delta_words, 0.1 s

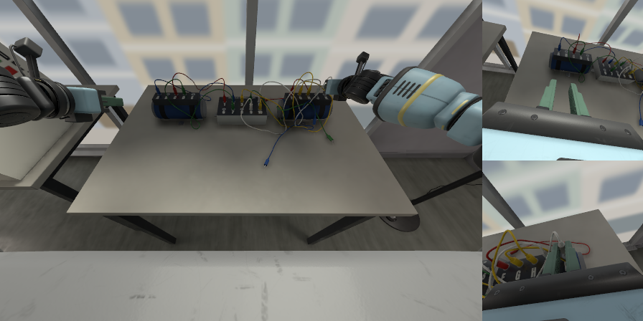R 356 350 621, 1 48 88, 100 -1 -1, 12. L -346 255 379, 8 58 81, 100 0 -9, 25. Base. Head 0 54. Camera 1302, 0 81 59, 100 0 0

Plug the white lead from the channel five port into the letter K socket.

R down 5 tipaway 0 close 12 L right 0 B500500500
